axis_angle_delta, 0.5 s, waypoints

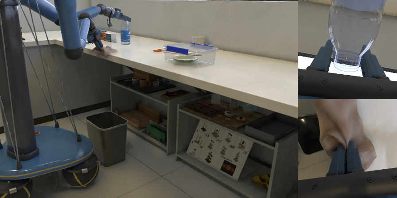R 499 -72 771, 45 -13 -88, 84 -26 47, 8. L 865 -30 937, 84 -42 -34, 44 90 0, 55. Base. Camera -976 -1330 1091, 81 49 -33, 52 -86 0

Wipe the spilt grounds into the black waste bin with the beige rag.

right position: -4.6 0.6 -0.6; rotation: 0.03 0.50 -0.87 2.9; gripper: 0.4
left position: 0.0 0.0 0.0; rotation: 0.16 -0.99 0.01 0.1; gripper: 5.2
base: 0.0 0.0 0.0
